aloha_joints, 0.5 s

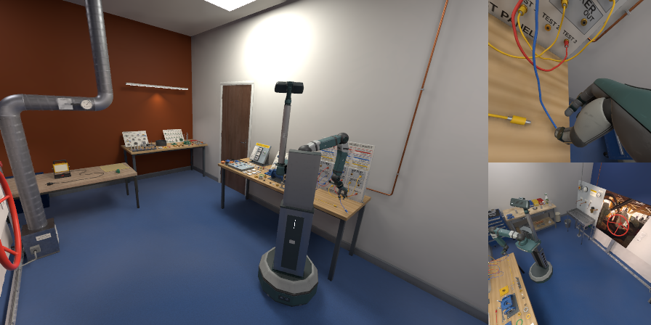R joints 65 62 122 -40 -7, 251 -393 896, -8 -2 -100, 51 -86 -3, 13, tips 15 27 124, 15 67 126, 6 44 74. Torso joints 855. Base. Camera -1689 20 1711, 92 27 -28, 29 -95 5
[1.143, 1.085, 2.130, -0.698, -0.129, 0.14, 0.015, 0.027, 0.124, 0.015, 0.067, 0.126, 0.006, 0.044, 0.074, 0.855, 0.000, 0.000, 0.000]

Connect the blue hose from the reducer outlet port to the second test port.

[1.162, 1.256, 2.030, -0.781, -0.208, 0.14, 0.015, 0.026, 0.124, 0.015, 0.067, 0.126, 0.006, 0.044, 0.074, 0.855, 0.000, 0.000, 0.000]
